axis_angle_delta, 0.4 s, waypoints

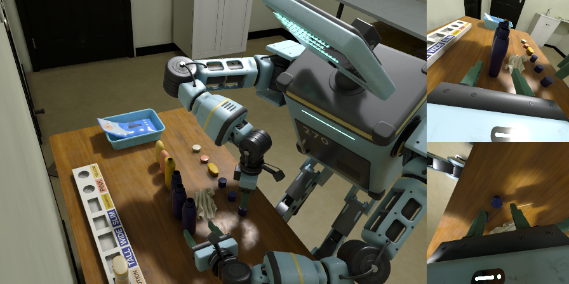R 353 -101 778, 0 0 -100, 82 57 0, 52. L 542 -100 772, -27 -93 -24, -96 28 0, 64. Base. Camera 989 350 1598, -56 -54 -62, -73 68 7

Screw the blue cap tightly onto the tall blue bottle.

right position: 0.0 0.0 -1.0; rotation: -0.90 -0.06 0.44 0.2
left position: 0.1 0.0 0.3; rotation: -0.69 -0.68 -0.25 0.2
